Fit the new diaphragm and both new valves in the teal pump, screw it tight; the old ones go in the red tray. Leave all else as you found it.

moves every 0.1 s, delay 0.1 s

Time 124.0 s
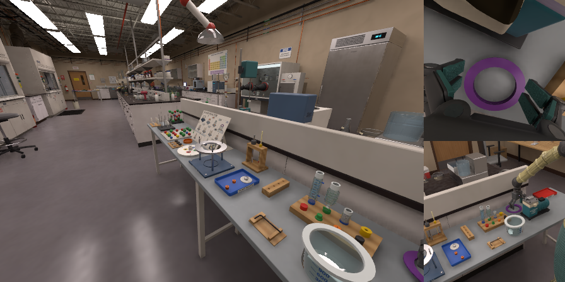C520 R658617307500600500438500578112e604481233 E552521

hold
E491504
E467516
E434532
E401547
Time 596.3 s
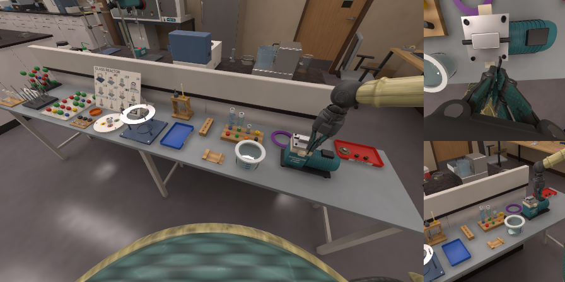C545 R613619358497600496577500437004e667509266 E500546

R500501499
hold
hold
R500501500
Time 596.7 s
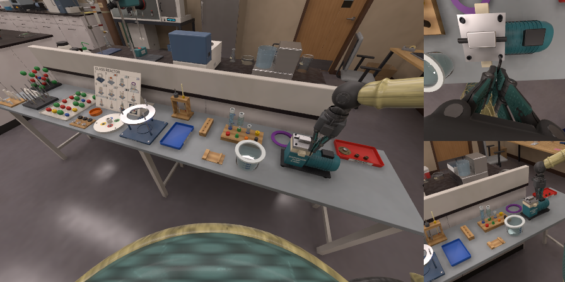C545 R614619357498600496578499437004e667509265 E500546

R501502500
R500502500500501499500e501502501
R499502500500503499500
R498502501500504500500
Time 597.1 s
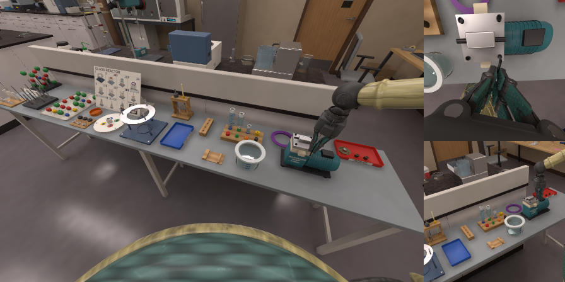C545 R614620358498600496578498437004e668509266 E500546

R498502501499504501500
hold
hold
R500500499500498500500
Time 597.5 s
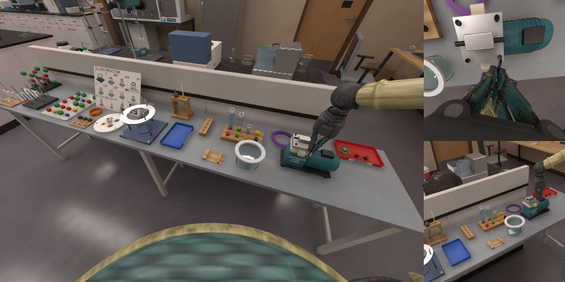C545 R614621358498600495574498433004e667509267 E500546

R500500500500500500500
R496500505500519500500
R492500510500540500500e483481513
R492501515500550499500e479477516
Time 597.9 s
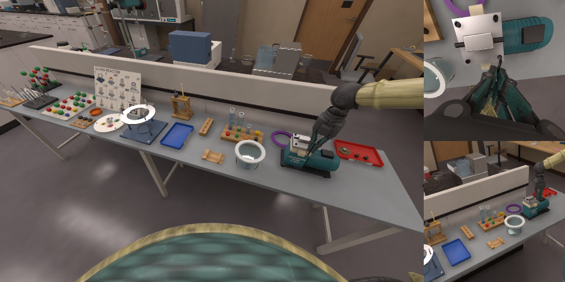C545 R613621359497600496568499426004e666507268 E500546

R494501516500552500500
R498501516501551500500
R501501516501551499500
R505501516500552499500e471475516
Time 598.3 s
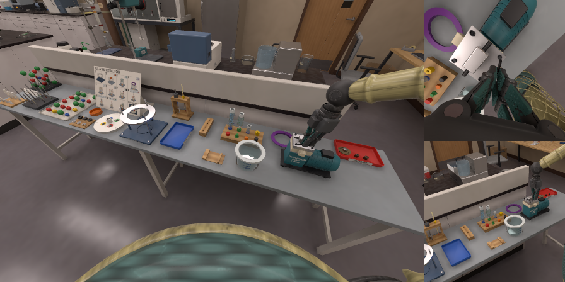C545 R611621366495600499489498401004e652494277 E500546

R508501515500552499500e470477515
R511501513500552499500e467476515
R513501511500552499500
R515501508500552499500
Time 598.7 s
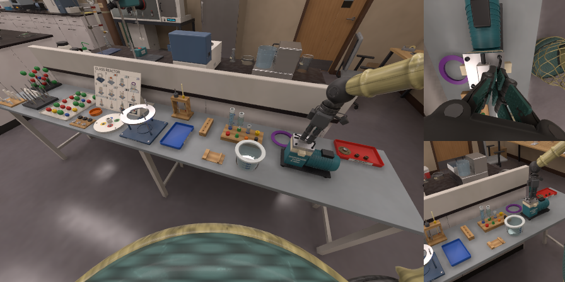C545 R613621372495600502429498429004e643487281 E500546

R516501505500551499500
R517501502500551499500e462479514
R517501499500551499500e462481515
R515500496500546499500e463484514
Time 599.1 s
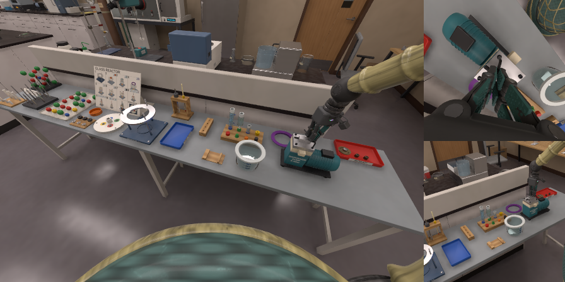C545 R620621375497600505400497499004e628478287 E500546

R513500494499540499500e465487513
R511500493499538499500e467489512
R510500492499537499500
R508500490500537499500
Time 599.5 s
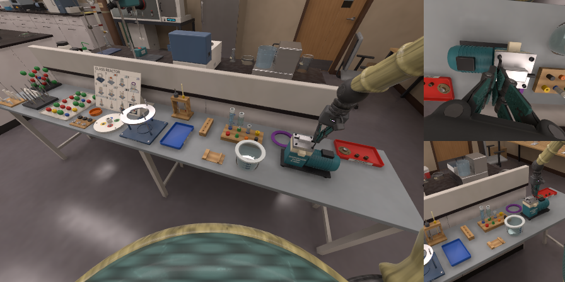C545 R626621373501600505419497559004e615472292 E500546

R507500489500537499500
R505500488499537499500
R504500488499537500500
R502500487499537500500e471497511
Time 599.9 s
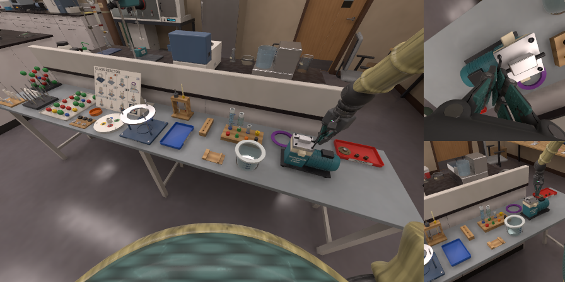C545 R629621369504600504463497593004e601469296 E500546

R500500486499538500500e471498512
R498500486499538500500
R497500487499538500500
R495500487499538501500
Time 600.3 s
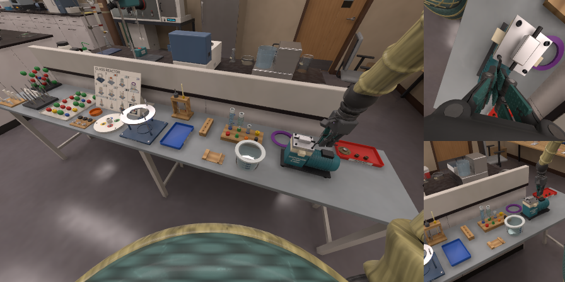C545 R630621363505600502519497598004e588467301 E500546

R493500488499538501500
R491500489499539501500
R490500490499539501500e468505513
R488500491499539501500e470506512
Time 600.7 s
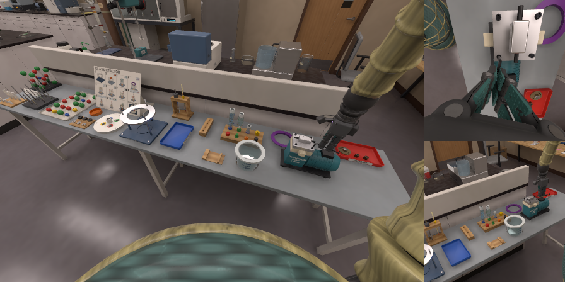C545 R627621359505600499568497574004e574468306 E500546

R488500493500539501500
R487501495500540502500
R486501496500541502500
R485501498501540501500
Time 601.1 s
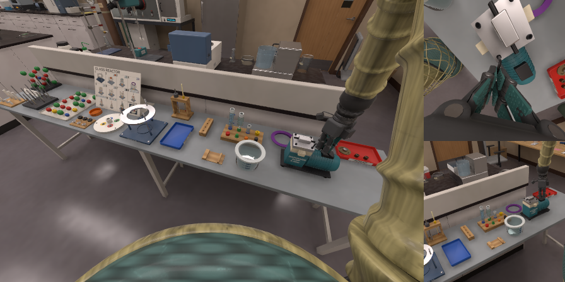C545 R623621356504600496596498527004e560471311 E500546

R485501500501541501500
R485501502501541501500
R486501504501539501500
R491501503501526501500
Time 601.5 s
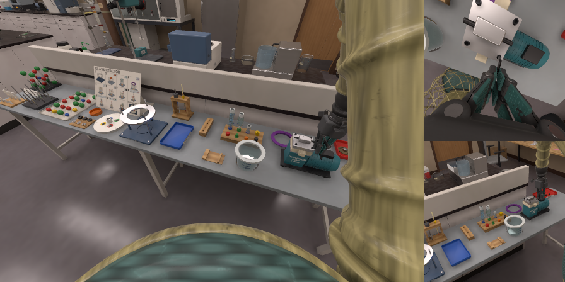C545 R618621356501600494596498472004e544477317 E500546

R495501501
hold
R497501500502504500500
R498501500502503500500
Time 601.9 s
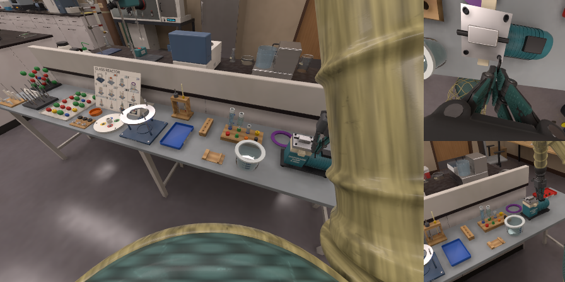C545 R616621357499600494589498454004e540480320 E500546

R500501499502498500500
R502501498502492500500
R504501498501488500500
R504501498500487500500
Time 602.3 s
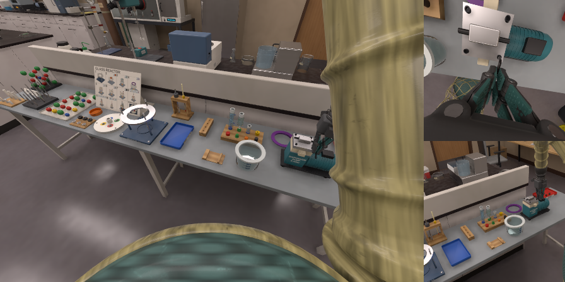C545 R617621356500600495591498459004e542478319 E500546

R503501499500492500500
hold
R500500500499499499500
hold
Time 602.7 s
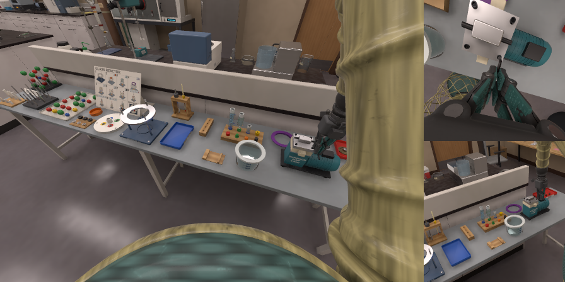C545 R618621356500600496595499470004e546476317 E500546

hold
hold
hold
R501499500
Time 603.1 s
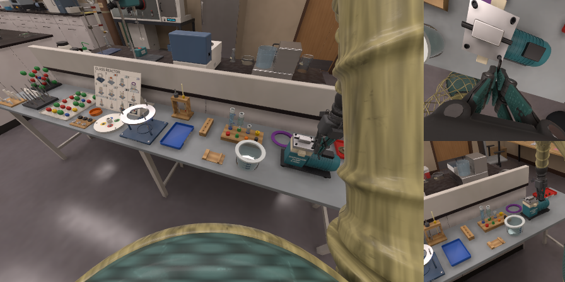C545 R618621356501600495596498470004e545477317 E500546

R501497500
R501495500
R500500500
hold
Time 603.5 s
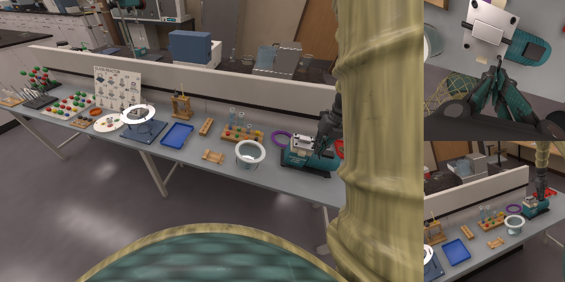C545 R618621356500600494596498471004e545477317 E500546

R500502500
hold
hold
R500500500500500500500
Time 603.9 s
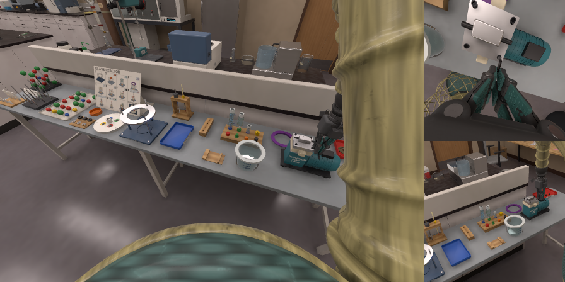C545 R618621356501600495596498471004e545477317 E500546

hold
R501499500500499500500
R501498499500498500500
R501496499
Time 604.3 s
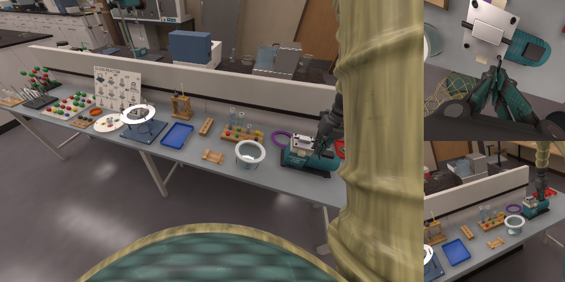C545 R618621356500600495596498472004e545477317 E500546

R500494500
R500500500
R500500499
hold
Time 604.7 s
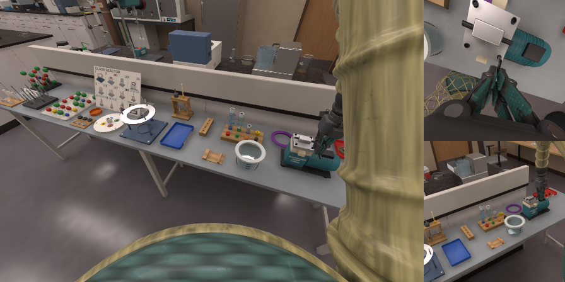C545 R618621356500600495596498472004e545477318 E500546

hold
hold
hold
R499499500500503499500
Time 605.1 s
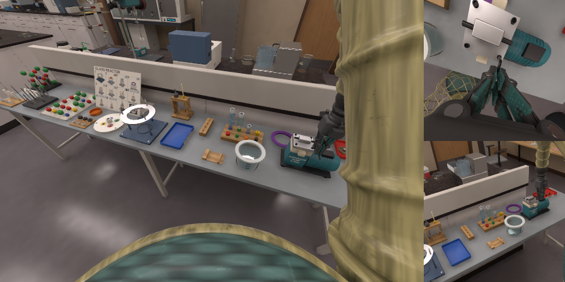C545 R618621356500600495596498472004e546476317 E500546

R499499500500505499500
R499499500500504500500
hold
R500500500
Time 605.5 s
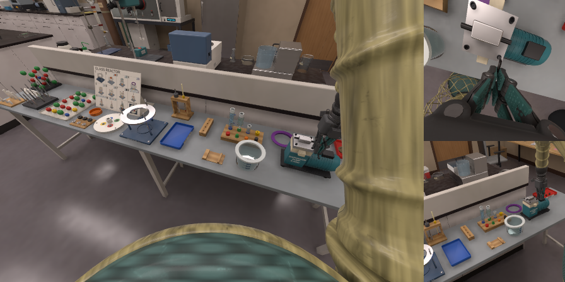C545 R617621356500600495595498468004e544477317 E500546

hold
hold
hold
R500499500
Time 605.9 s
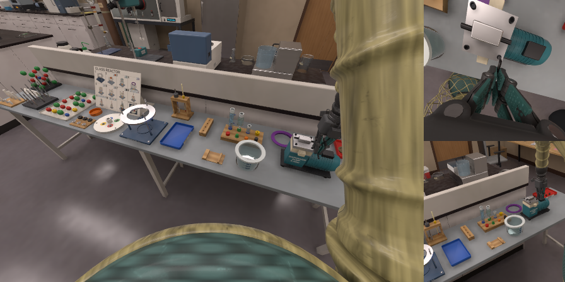C545 R617621356500600495595498468004e544477318 E500546

R500497500
R500495500
R500494500
hold
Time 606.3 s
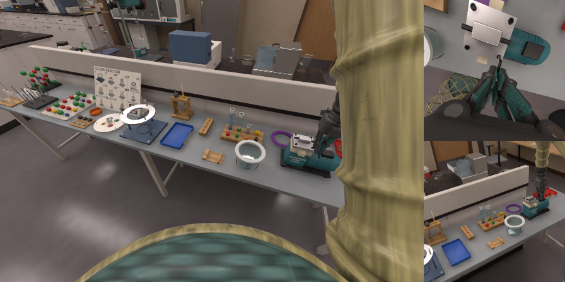C545 R617619356500600495595498468004e543477317 E500546

hold
hold
hold
R504489498500487499500
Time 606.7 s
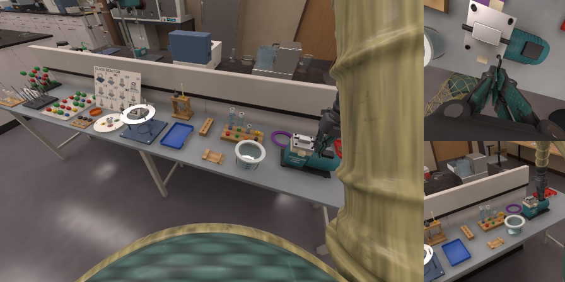C545 R617619356500600495595498468004e543476317 E500546

R509481498500472499500
R513484499500459500500
R515495501500450500500
R515500506500446500500
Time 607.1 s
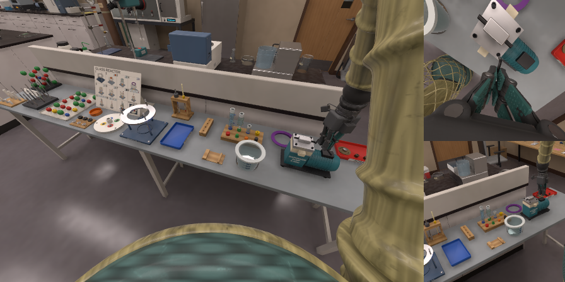C545 R622614356503600496599497514004e550471311 E500546

R512500510500446500500e549487480
R508499514500445500500e548490481
R505499516500445500500e546494483
R501499519500446499500e544497484
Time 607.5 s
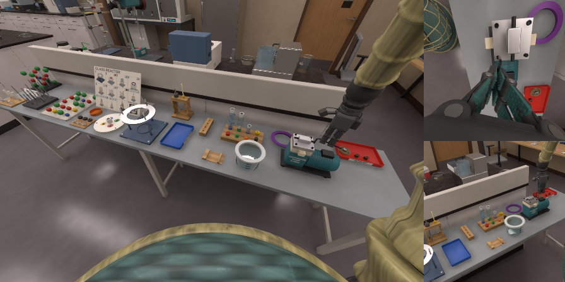C545 R626614361505600499557498582004e570465302 E500546

R497500521500446499500
R493500521500446500500
R489500520500446500500
R485500520500446500500
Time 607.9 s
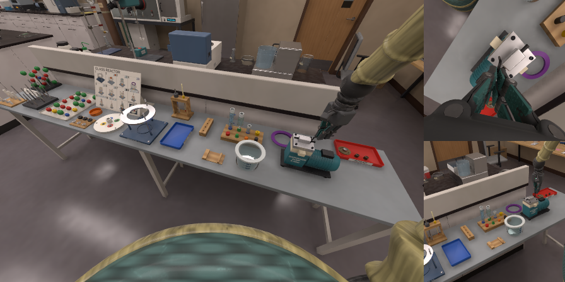C545 R625614370505600503479498598004e589465296 E500546

R481499519499446500500e541509490
R478499516499446500500
R477500513500446500500
R475500510500446501500
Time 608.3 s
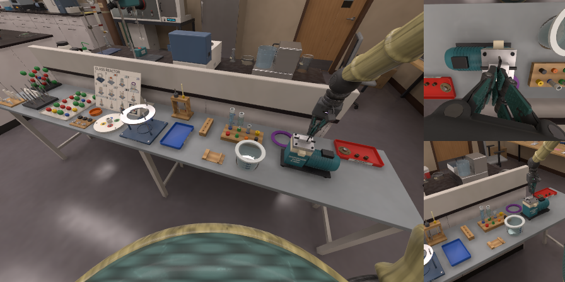C545 R615614378502600505409499542004e609469291 E500546

R475500507500446500500e542518492
R475500503500445500500
R476501499500445500500
R478500494499446501500
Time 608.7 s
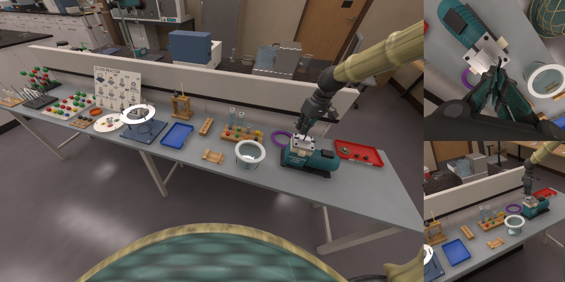C545 R606614380498600505404500471004e622475289 E500546

R480500491499446500500e539524492
R485500488499446500500
R489502485499446500500
R493507483499446501500
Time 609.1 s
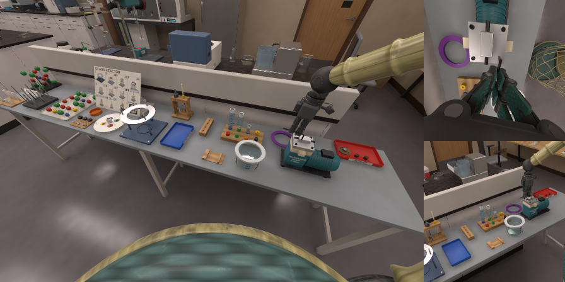C545 R598614375496600501455499410004e638485286 E500546

R496511482500445500500e535531492
R501511483500445500500e533532492
R504509483499447500500e529529491
R505505486499455500500e523524491
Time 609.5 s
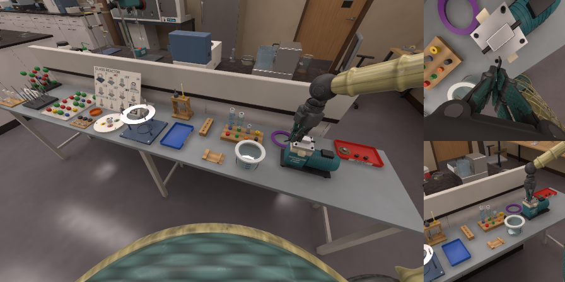C545 R598618368497600498535499406004e652497282 E500546

R505502490499464500500e517517491
R504499494500476500500e510511494
R503499496500486500500e506506496
R501500498500493500500e502503499
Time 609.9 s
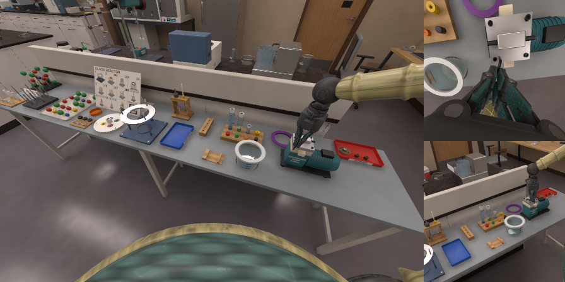C545 R600619364498600496574499433004e660505278 E500546

hold
hold
hold
R500499500
hold
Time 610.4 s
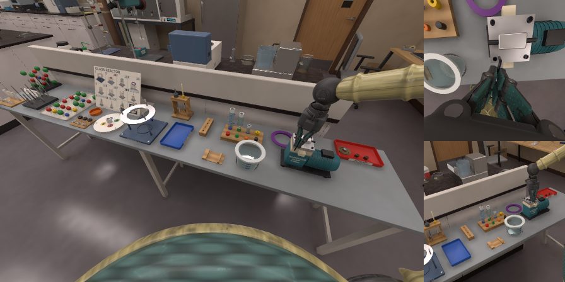C545 R600619364499600496577498436004e661506278 E500546

hold
hold
R495499499499498498500
R492500499498496497500
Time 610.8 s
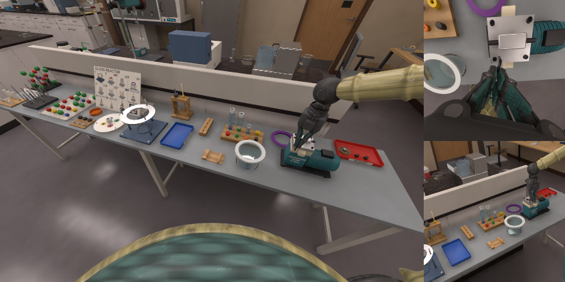C545 R600619364499600496577498436004e661506278 E500546

R493500499
R496500499
R499500499
hold
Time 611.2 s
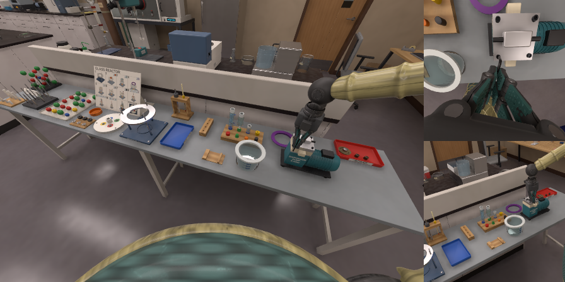C545 R598619363501600494579495438004e658504281 E500546

hold
hold
R499501500
R498502500500501500500
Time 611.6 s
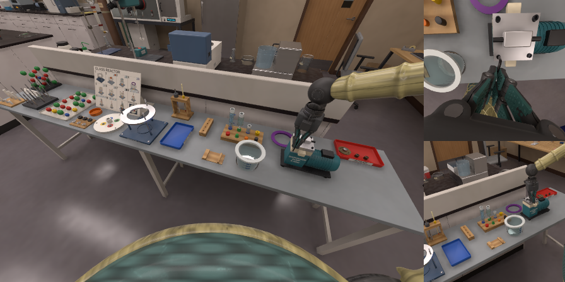C545 R598619363501600494579495438004e658504281 E500546

R498502500500502500500
R498502500500503500500
R498502500500503500500
R499502501500504500500
